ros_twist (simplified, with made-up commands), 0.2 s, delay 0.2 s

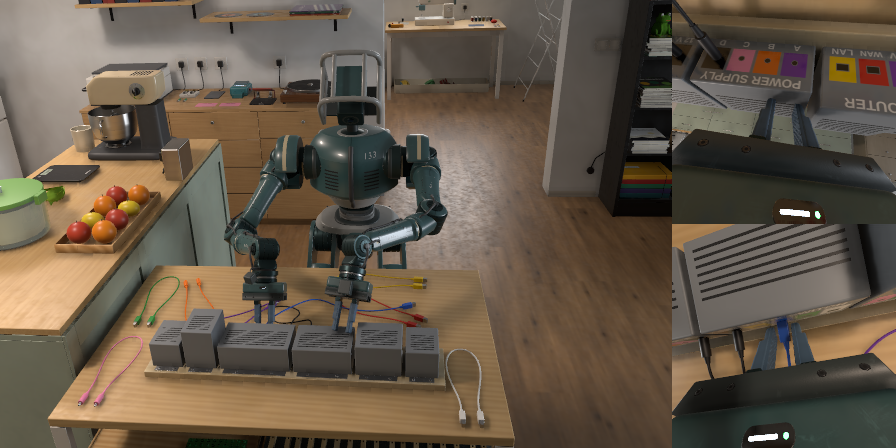R 657 -201 60, 51 1 -86, -2 -100 -2, 22. L 709 11 106, 63 -16 -76, 24 97 0, 25. Base. Camera 1986 145 1020, -89 -10 -44, -9 100 -4

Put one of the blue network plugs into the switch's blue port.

right_twist: {linear: {x: -0.031, y: 0.001, z: 0.064}, angular: {x: 0.00, y: -0.02, z: 0.00}}
right_gripper: {position: 0.025}
left_twist: {linear: {x: -0.007, y: 0.001, z: 0.057}, angular: {x: 0.00, y: 0.00, z: 0.00}}
left_gripper: {position: 0.025}
cmd_vel: {linear: {x: -0.001, y: 0.000}, angular: {z: 0.00}}
